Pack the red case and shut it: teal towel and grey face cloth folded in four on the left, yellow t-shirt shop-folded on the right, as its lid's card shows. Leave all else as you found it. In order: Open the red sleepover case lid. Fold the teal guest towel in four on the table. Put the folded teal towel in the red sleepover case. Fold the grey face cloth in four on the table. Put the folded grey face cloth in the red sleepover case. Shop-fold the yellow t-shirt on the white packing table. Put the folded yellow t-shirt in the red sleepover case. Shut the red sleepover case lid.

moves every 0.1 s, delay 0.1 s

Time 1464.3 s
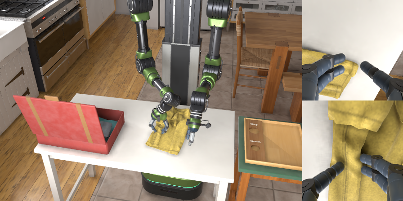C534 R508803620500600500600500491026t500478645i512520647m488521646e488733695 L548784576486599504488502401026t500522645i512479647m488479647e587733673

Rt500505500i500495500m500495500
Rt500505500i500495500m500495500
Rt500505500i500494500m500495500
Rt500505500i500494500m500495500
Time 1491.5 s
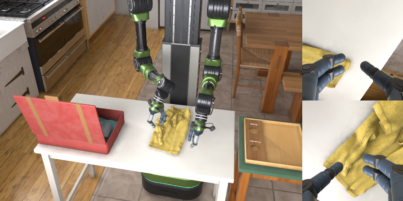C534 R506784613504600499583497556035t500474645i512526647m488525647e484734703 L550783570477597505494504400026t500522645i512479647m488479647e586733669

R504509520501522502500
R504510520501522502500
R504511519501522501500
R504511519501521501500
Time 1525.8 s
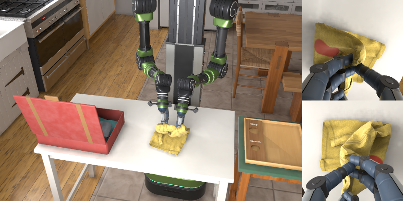C534 R515777607509600498519500598000t500496643i512503647m488499645e488734707 L535777598492600502481501402000t500506645i512495647m488499646e596734680

R491513488 L491513488
R492514489 L491513488
R492513488 L491513488
R492514489 L492514488
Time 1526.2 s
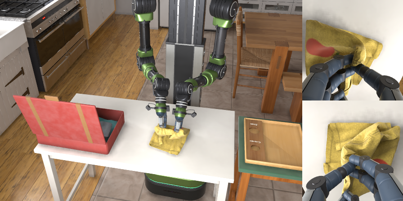C534 R512781603509600498519500598000t500496643i512503647m488499645e489734704 L532781594492600502481501402000t500506645i512495647m488499646e594734677

R492514489 L492514489
R492514490 L492514489
R492514490 L492514490
R493513491 L493513491
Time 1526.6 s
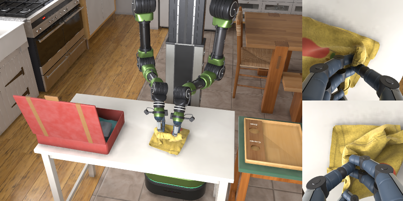C534 R510785599509600498519500598000t500496643i512503647m488499645e490734702 L530785590492600502481501402000t500506645i512495647m488499646e591734674

R494512493 L494512492
R495509495 L496509494
R497507497 L497507496
R498504498
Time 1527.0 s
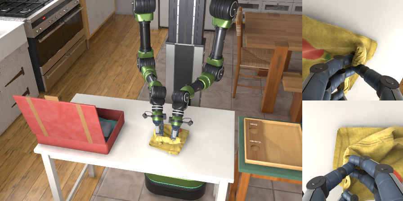C534 R508789596509600498519500598000t500496643i512503647m488499645e490734700 L528789587492600502481501402000t500506645i512495647m488499646e589733671

hold
hold
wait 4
R500501500501500500500 L499501500502501500500
R499502498503500499500 L499503498504501499500
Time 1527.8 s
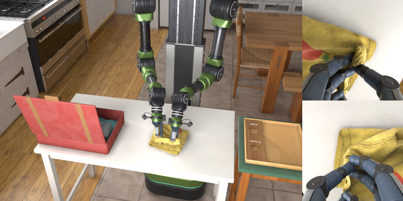C534 R507790596509600498519500598000t500496643i512503647m488499645e490734699 L527790586492600502481501402000t500506645i512495647m488499646e589733671

R498505496507499499500 L497506495507501498500
R496508493510499498500 L497508493509501497500
R496509492512499497500 L496510492511501497500
R495510492512499497500 L496510492512501497500
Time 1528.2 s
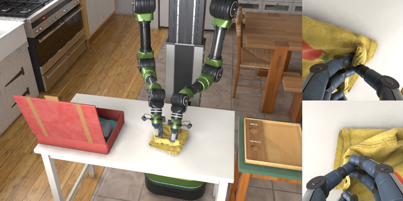C534 R507792595510599503518495598000t500496643i512503647m488499645e490733695 L527792585493599508480506402000t500506645i512495647m488499646e586732667

R496509492513498497500 L496509492513501497500
R496509493513498497500 L496508492513502497500
R497508493513498497500 L496508492513502497500
R497508493513499497500 L497508493513502497500
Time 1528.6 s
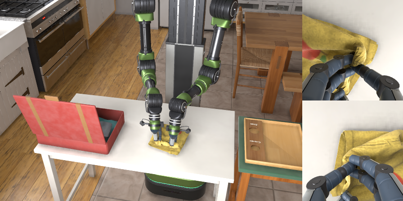C534 R506795592513598517517481597000t500497643i512503647m488498644e491732686 L525795583496598521480520404000t500506645i512495647m488499646e581730659

R497508493513499497500 L497508493513501497500
R497507493512499497500 L498507494513501497500
R498505494510499497500 L498505495511501497500
R498504496508499498500 L499504496508501498500
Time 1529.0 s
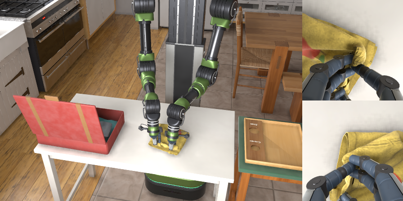C534 R505798590516594530514467593000t500497643i512503647m488498644e491729675 L524798581500594534479534408000t500506645i512495647m488499646e576726649

hold
hold
hold
L500499501
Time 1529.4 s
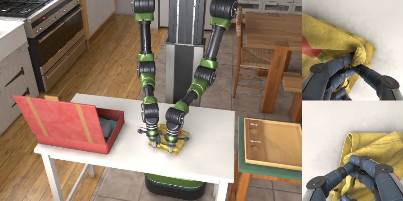C534 R504799589517591537513461591000t500497643i512503647m488498644e491727670 L524799580502591541479541411000t500506645i512495647m488499646e573724644

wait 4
R501499501
hold
hold
R500499500t500522486i500479487m500485490 L500499500t500475484i500522488m500519488
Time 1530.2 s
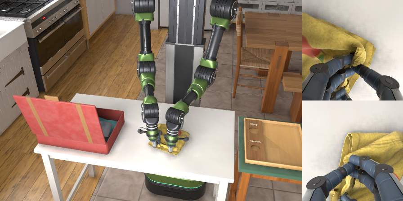C534 R504799589517591537513461591000t500497643i512503647m488498644e491727670 L524799580502591541479540411000t500506645i512495647m488499646e573724644

R500499498t500507495i500494494m500499497 L499499498t500490493i500507494m500504495
R499498497501501500500t500488501i500512499m500516501 L499498497t500509500i500490499m500487500
R499498497t500481503i500517500m500521502 L499498496t500516501i500485500m500483500
R499498497t500479504i500518501m500522503 L499498497501499500500t500519503i500484501m500480502
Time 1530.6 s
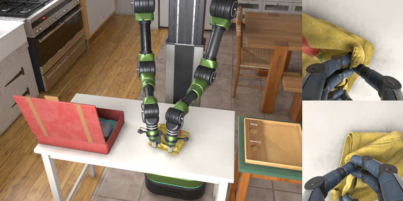C534 R504799588517591537513460591000t500492643i512508645m488506644e491726669 L524799579502591541479540411000t500509643i512491645m488493645e572723643

R499499498t500488502i500511501m500512502 L499498497t500511501i500490501m500488501
R499499497t500497500i500504500 L499498497t500503500i500496500m500495500
R499498497m500501500 L499498497500500499500
R499498497i500499500m500499500 L499498497t500499500i500501500m500501500
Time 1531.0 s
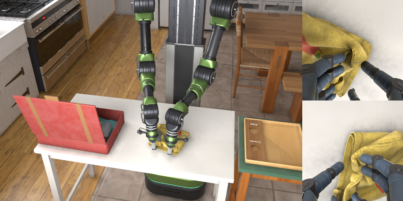C534 R504798587517591538514460590028t500477646i512522647m488522647e491726668 L523798578502591542480541411027t500523645i512478646m488478646e572723642

R499498497500500499500 L499498497
hold
L500499499
hold
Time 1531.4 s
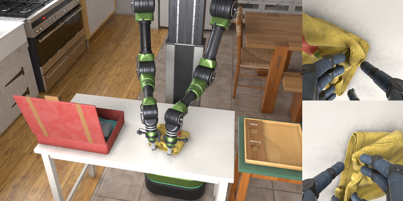C534 R504798586518591538513459590026t500477645i512521647m488521647e491725666 L523798577502591542480541411026t500522645i512479646m488479646e571722641

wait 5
L500499502
hold
hold
L501499501
hold
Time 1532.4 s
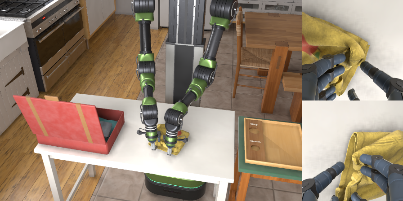C534 R503798586518591538513460590026t500477645i512521647m488521647e491725666 L523798577503591542480541411026t500522645i512479646m488479646e571722641

hold
R500499499 L500499499
R499499497 L499499497
R497499494 L497499494
R496499491499500501500 L496499492499499501500
R495499489498500501500 L495498488498499501500
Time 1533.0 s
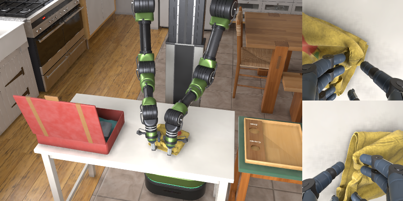C534 R503798585518591538513459590026t500477645i512521647m488521647e491725665 L523798576503591542480541411026t500522645i512479646m488479646e570721640

R494498487497500501500 L496497487497499501500
R493496486496501501500 L496496485496500501500
R493494486495501502500 L497494485495500502500
R493492488493502503500 L497492486493501503500
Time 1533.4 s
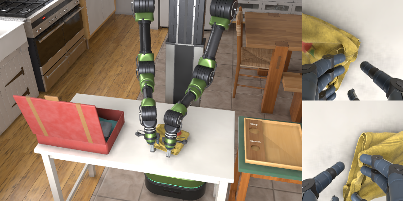C534 R501798581517592536514462591026t500477645i512521647m488521647e491723663 L521798572501592540480539410026t500522645i512479646m488479646e569719637

R494489489491502503500 L498489487491501503500
R495488493490503504500 L500488490489502504500
R496486495489504504500 L502486493488502504500
R496485499488504504500 L503485497488502504500
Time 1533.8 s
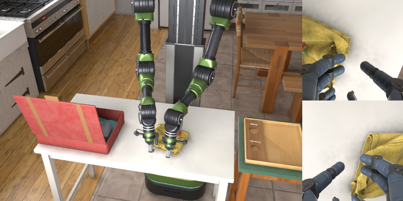C534 R499795577515595528517469594026t500477645i512521647m488521647e490724664 L520795567499595532478531408026t500522645i512479646m488479646e570720638

R497485502488504504500 L504484499488502503500
R497485505488504504500 L504485502488502503500
R498485507488504504500 L505485504487502502500
R499486508489504504500 L505487505488502502500
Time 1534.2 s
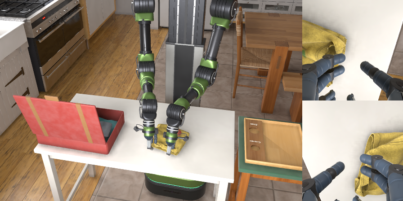C534 R498791577512598516522482596026t500477645i512521647m488521647e491727671 L521791566496598520475518405026t500522645i512479646m488479646e574724645

R500488509490504504500 L505488506489502502500
R501490508492503503500 L504490506492501502500
R501493507 L504493505494501501500
R500495505497501502500 L502495503
